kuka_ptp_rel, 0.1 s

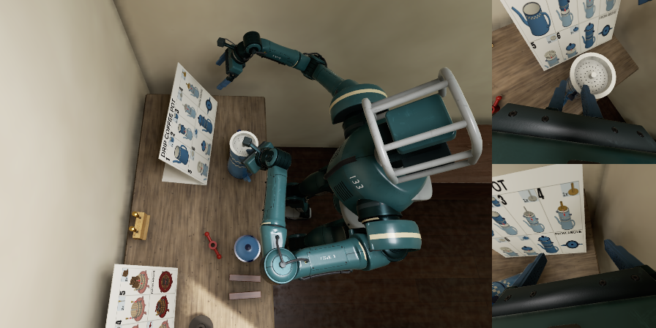R joints 22 58 5 101 -121 86 5, 510 -471 247, 57 2 -82, 3 -100 0, 110. L joints 95 13 -92 111 -116 67 59, 416 -109 261, 41 -42 -81, -72 -69 0, 29. Torso joints 441. Base. Camera 487 318 1250, -7 -37 -93, -100 3 6

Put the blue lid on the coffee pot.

R: PTP_REL {A1 0.11, A2 0.03, A3 -0.03, A4 0.11, A5 0.01, A6 0.13, A7 0.10}
L: PTP_REL {A1 -0.06, A2 4.26, A3 -1.10, A4 3.37, A5 -0.80, A6 -0.85, A7 0.14}
